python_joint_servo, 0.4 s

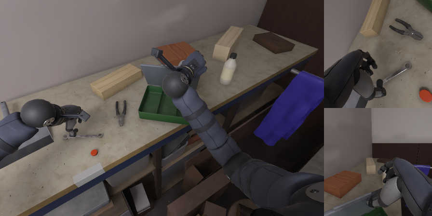R joints 30 17 -21 112 -42 -90 87, 623 -315 1076, 76 -23 -60, 13 -86 49, 49, tips 16 1 124, 15 87 125, 6 44 74, -10 40 66, -21 39 59. L joints 61 38 -69 99 -139 70 -141, 600 140 907, 3 9 -100, -95 32 0, 17, tips 17 -24 106, 17 -69 108, 6 -44 74, -10 -40 66, -22 -39 59. Torso joints 699. Camera 126 -28 1417, 65 -24 -72, -34 -94 0
right.servo_j([0.531, 0.301, -0.365, 1.959, -0.725, -1.577, 1.523])
right.gripper.move(0.049)
right.move_thumb(0.016, 0.001, 0.124)
right.move_index(0.015, 0.087, 0.125)
right.move_middle(0.006, 0.044, 0.074)
right.move_ring(-0.010, 0.040, 0.066)
right.move_little(-0.021, 0.039, 0.059)
left.servo_j([1.063, 0.664, -1.196, 1.731, -2.423, 1.217, -2.464])
left.gripper.move(0.017)
left.move_thumb(0.017, -0.024, 0.106)
left.move_index(0.017, -0.069, 0.108)
left.move_middle(0.006, -0.044, 0.074)
left.move_ring(-0.010, -0.040, 0.066)
left.move_little(-0.022, -0.039, 0.059)
torso.move(0.699)

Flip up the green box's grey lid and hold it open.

right.servo_j([0.559, 0.408, -0.298, 1.926, -0.427, -1.366, 1.378])
right.gripper.move(0.042)
right.move_thumb(0.016, 0.009, 0.124)
right.move_index(0.015, 0.086, 0.125)
right.move_middle(0.006, 0.044, 0.075)
right.move_little(-0.021, 0.039, 0.060)
left.servo_j([1.062, 0.683, -1.201, 1.753, -2.445, 1.228, -2.452])
left.gripper.move(0.018)
left.move_middle(0.006, -0.043, 0.074)
left.move_little(-0.021, -0.039, 0.059)
